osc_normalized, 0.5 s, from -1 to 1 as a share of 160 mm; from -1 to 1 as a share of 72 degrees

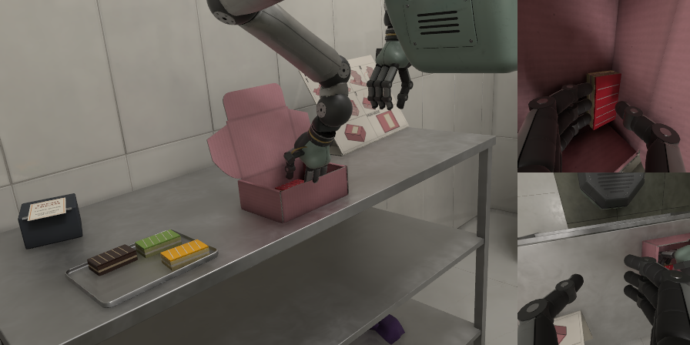R 416 -266 997, 1 18 -98, 3 98 18, 53, tips 0 -36 145, 23 35 147, 0 35 146, -23 34 147. L 530 -29 837, 59 1 -81, 81 -1 59, 30, tips 0 24 144, 23 -23 147, 0 -23 147, -23 -23 147. Base. Camera -317 743 1214, 76 -59 -29, -63 -77 -10

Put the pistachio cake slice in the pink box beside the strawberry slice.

[0.000, 0.000, 0.000, 0.000, 0.000, 0.000, 0.15, 0.000, 0.000, 0.000, 0.000, 0.000, 0.000, 0.000, 0.000, 0.000, 0.000, 0.000, 0.000, -0.140, 0.005, 0.273, 0.001, 0.192, 0.003, 0.36, 0.000, 0.043, 0.002, 0.000, -0.039, -0.003, 0.000, -0.038, -0.003, 0.000, -0.048, 0.002, 0.000, 0.000, 0.000]
